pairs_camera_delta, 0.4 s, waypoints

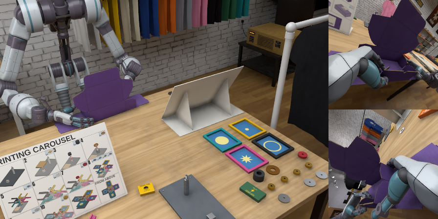R -435 8 1678, 83 -32 47, 56 57 -60, 119, tips 22 -31 142, 30 146 143, 6 147 144. L -306 -73 1803, -73 68 -10, -50 -43 75, 22, tips 21 -36 151, 29 -77 153, 6 -80 153. Base. Camera 907, -4 -85 -52

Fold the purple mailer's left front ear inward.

R: position x=+0 y=+6 z=+4 rotation rx=+1.9 ry=+1.1 rz=-3.0 thumb thumb_x=+0 thumb_y=-1 thumb_z=+0 index index_x=+1 index_y=-1 index_z=+0 middle middle_x=-3 middle_y=-6 middle_z=+1 | L: position x=-9 y=-1 z=+2 rotation rx=-0.1 ry=-1.0 rz=-0.6 grip=-22 thumb thumb_x=+2 thumb_y=-20 thumb_z=-6 index index_x=+0 index_y=+14 index_z=-4 middle middle_x=+0 middle_y=+8 middle_z=-1 | base forward=+0 left=+0 turn_left=+0.0
